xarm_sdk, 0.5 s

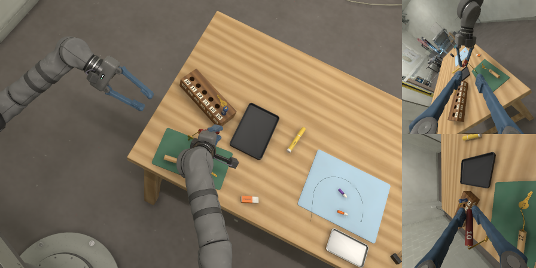R 755 -70 152, 72 23 -66, -51 -48 -72, 16. L 626 141 229, 33 -89 -31, -67 1 -75, 36. Camera 270 -279 1286, 36 19 -91, 72 -68 14
right.set_servo_cartesian([754.6, -70.5, 151.6, -132.6, -13.0, -60.7])
right.set_gripper_position(112)
left.set_servo_cartesian([625.9, 140.6, 229.5, -112.8, -36.0, -145.7])
left.set_gripper_position(244)

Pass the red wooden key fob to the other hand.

right.set_servo_cartesian([745.5, -35.0, 186.6, -116.6, 6.0, -56.9])
right.set_gripper_position(0)
left.set_servo_cartesian([704.2, 55.4, 222.7, -113.0, -17.1, -146.5])
